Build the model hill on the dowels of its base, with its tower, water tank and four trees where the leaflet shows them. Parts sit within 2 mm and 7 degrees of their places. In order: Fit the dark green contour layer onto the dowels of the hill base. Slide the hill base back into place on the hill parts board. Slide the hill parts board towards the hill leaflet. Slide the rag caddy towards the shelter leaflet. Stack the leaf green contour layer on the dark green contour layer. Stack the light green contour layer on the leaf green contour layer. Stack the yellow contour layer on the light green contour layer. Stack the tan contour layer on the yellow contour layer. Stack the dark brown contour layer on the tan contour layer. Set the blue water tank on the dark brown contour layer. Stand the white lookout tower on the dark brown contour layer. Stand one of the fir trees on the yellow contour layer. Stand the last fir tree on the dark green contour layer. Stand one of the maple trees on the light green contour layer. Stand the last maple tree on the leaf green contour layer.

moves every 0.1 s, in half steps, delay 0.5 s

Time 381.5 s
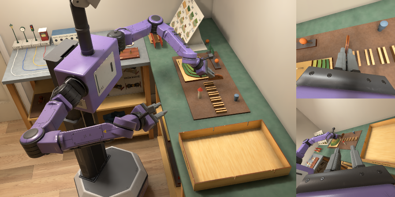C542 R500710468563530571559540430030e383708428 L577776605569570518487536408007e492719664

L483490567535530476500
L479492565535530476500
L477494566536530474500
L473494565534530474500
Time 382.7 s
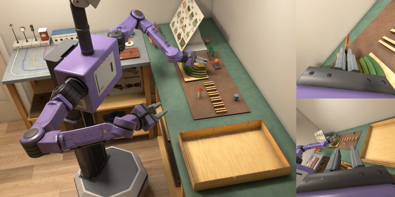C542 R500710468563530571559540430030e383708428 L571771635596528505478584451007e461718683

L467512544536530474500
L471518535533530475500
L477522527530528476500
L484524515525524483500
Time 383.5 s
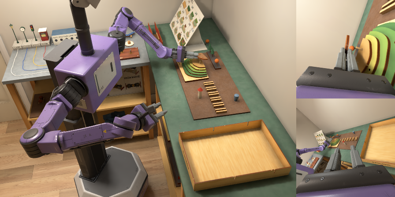C542 R500710468563531571559540430030e383708428 L560773651598505481493599489007e447716686

hold
hold
hold
L501504498501500498500
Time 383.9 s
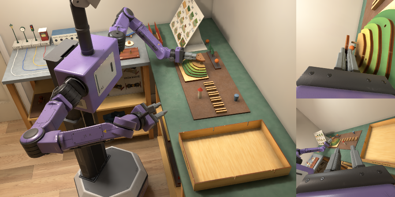C542 R500710468563531571559540430030e383708428 L559776652596500472499600499007e449716685

L501508498500500496500
L500510500
L500512500
L500512500
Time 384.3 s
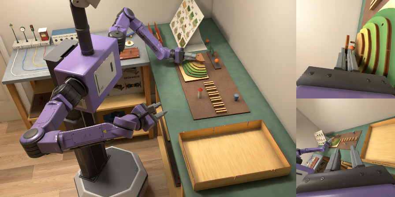C542 R500710468563531571559540430030e383708428 L558776652596500472500600500007e450716685

L500512500
hold
hold
hold
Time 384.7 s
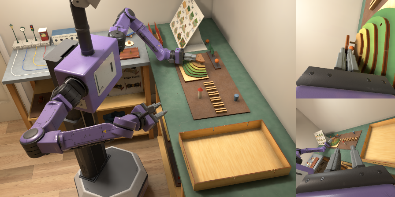C542 R500710468563531571559540430030e383708428 L558778652596498472502600500007e451717685

hold
hold
hold
L500498500500500500510
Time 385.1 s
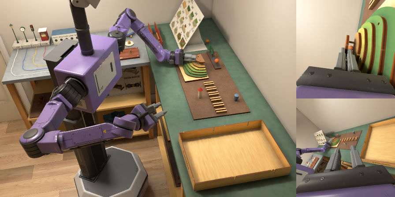C542 R500710468563530571559540430030e383708428 L558778652596497472503600500007e453717685

L500500500500500500509
hold
hold
L498498499
L488498488
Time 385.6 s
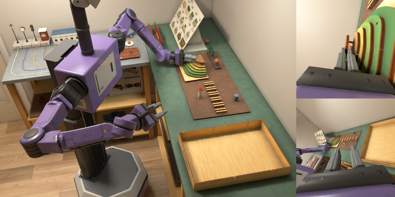C542 R500710468563531571559540430030e383708428 L558779652596498472502600500007e453717685

L477500479
L471500472
L471500472
L479500479
L488500488
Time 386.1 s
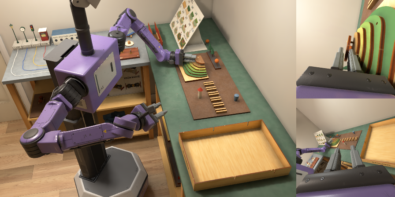C542 R500710468563531571559540430030e383708428 L558779652596498472502600500017e453717685

hold
hold
hold
L504484495495498506500
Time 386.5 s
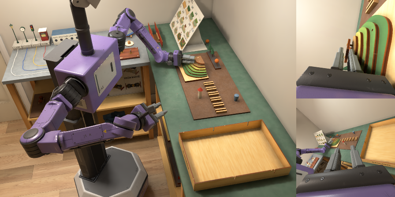C542 R500710468563530571559540430030e383708428 L555779648596498472502600500016e451717685

L510470487488494512500
L523466469479490521500
L531472450474486528500
L540484435470484533500
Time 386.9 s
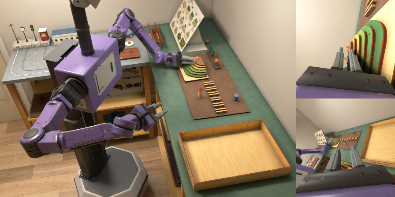C542 R500710468563531571559540430030e383708428 L554779647596498472502600500016e450717685

L547498425467484534530
L550508419467484535500
L551514416466484537500
L551516416466484537500
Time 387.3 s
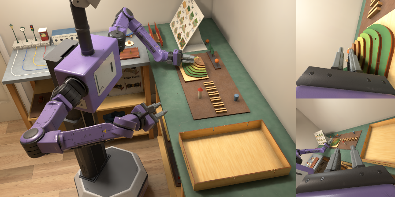C542 R500710468563531571559540430030e383708428 L556775644597504476494599492016e448716686

L550516413466482537500
L550516413466482537500
L550514413466482537500
L548510412466482537500
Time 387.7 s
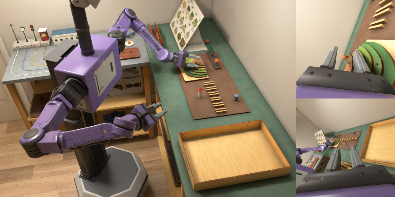C542 R500710468563531571559540430030e383708428 L563775633597517483479594474046e455718684

L548508412468482538500
L547504411468482538500
L547502411468484538500
L547498411467484535500
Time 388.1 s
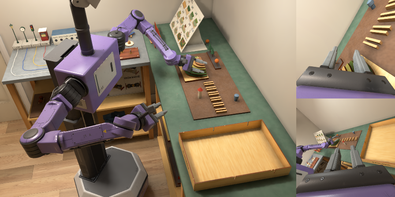C542 R500710468563531571559540430030e383708428 L571777620594533487465583456046e468719681

L547496411467484535500
L548492412467482535500
L549490410467482535500
L547488409466482537500e569494426
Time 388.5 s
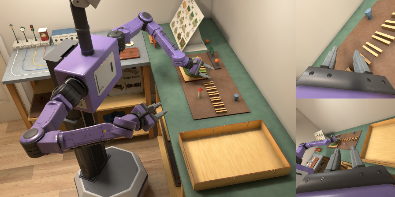C542 R500710468563531571559540430030e383708428 L579778607587548489456566439046e481720674

L547488409466482537500e562498425
L546494413466482537500
L545502419467482535500
L543512429467484534500
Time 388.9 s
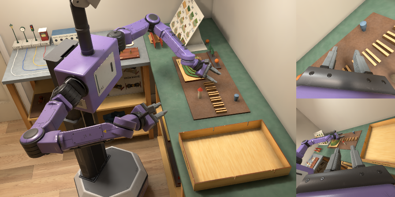C542 R500710468563531571559540430030e383708428 L586778594578561487451546426046e493719664

L541518439469484530500
L535522457473488525500
L527522470480490520500
L516518485
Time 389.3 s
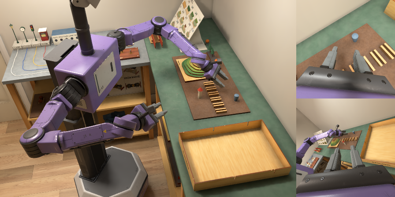C542 R500710468563531571559540430030e383708428 L593777581567572482452523415046e502719653

L508510493
hold
hold
hold
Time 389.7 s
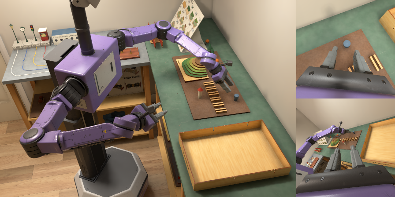C542 R500710468563531571559540430030e383708428 L599780573557578476457503410046e507721643

L512516497
L524532491
L536548488
L540554483
L538550484
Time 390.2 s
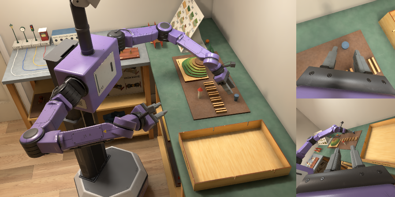C542 R500710468563531571559540430030e383708428 L600781572556579474458500409046e508721641

L530540487
L519526493
hold
hold
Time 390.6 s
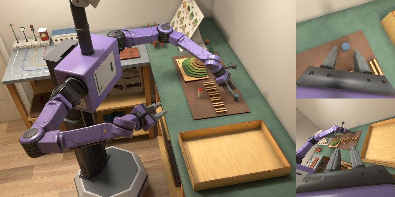C542 R500710468563531571559540430030e383708428 L603785571556579474458500409046e510724636

L500500500500498500460
L500500500500498500460
L500500500500498500471
hold
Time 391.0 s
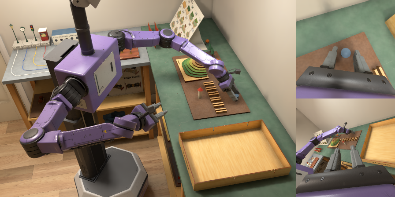C542 R500710468563531571559540430030e383708428 L608792569556579474458500409046e511727630

L500496500
L498480504
L494462513
L477452542500494500500
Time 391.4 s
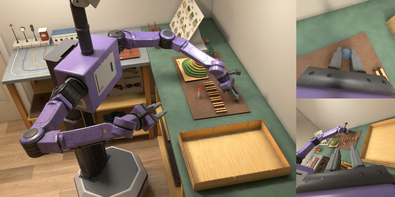C542 R500710468563531571559540430030e383708428 L608792569556579475459500409024e511727630

L458452573500488500500
L441458601500482500500
L432462616499480502500
L429464624499478502500
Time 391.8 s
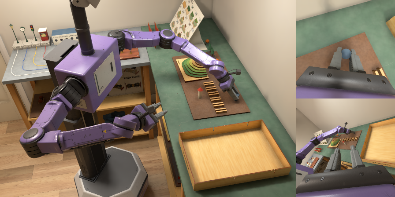C542 R500710468563531571559540430030e383708428 L608790570556579475459500409024e511726631

L428464626499478502500
L425464627500476500500
L425466627500476500500
L425464627500478500500
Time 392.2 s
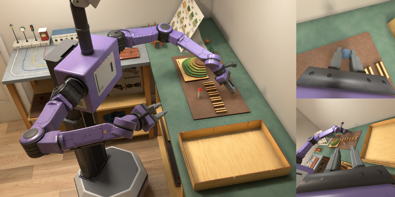C542 R500710468563530571559540430030e383708428 L601783582558579479465500406024e506721645

L427466627501478503500
L427466627501478503500
L427466627501478503500
L425466627500476500500
